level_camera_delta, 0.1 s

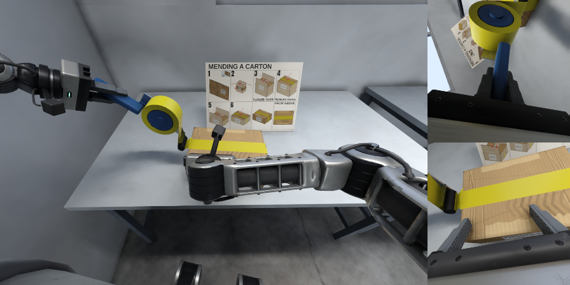R -6 371 298, 3 65 76, 100 0 -5, 110. L -263 216 393, 68 52 52, -63 78 5, 22. Base. Head 10 46. Camera 490, 0 71 70, 100 0 0

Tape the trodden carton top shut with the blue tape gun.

R503517499495500500500 L513503500500500498478 B500500500
